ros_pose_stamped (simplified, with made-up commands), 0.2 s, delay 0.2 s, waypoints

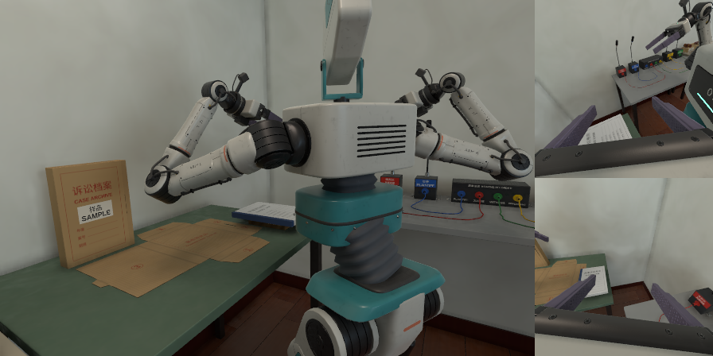R 235 -361 411, 86 20 -46, 17 -98 -11, 128. L 348 38 403, 16 -88 -44, -99 -17 -3, 128. Base. Camera -534 579 407, 86 -49 -17, -50 -87 -3
right_pose: {position: {x: 0.2354, y: -0.3612, z: 0.4114}, orientation: {x: -0.854, y: -0.044, z: -0.511, w: 0.089}}
right_gripper: {position: 0.1280}
left_pose: {position: {x: 0.3477, y: 0.0383, z: 0.4029}, orientation: {x: 0.643, y: -0.553, z: 0.411, w: 0.334}}
left_gripper: {position: 0.1280}
base: {forward: 0.0000, left: 0.0000, turn_left: 0.000}

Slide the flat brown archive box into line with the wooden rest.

right_pose: {position: {x: 0.2388, y: -0.3534, z: 0.4187}, orientation: {x: -0.879, y: -0.106, z: -0.457, w: 0.083}}
right_gripper: {position: 0.0880}
left_pose: {position: {x: 0.3526, y: 0.0520, z: 0.3735}, orientation: {x: 0.679, y: -0.574, z: 0.348, w: 0.296}}
left_gripper: {position: 0.1240}
base: {forward: 0.0002, left: 0.0000, turn_left: 0.000}
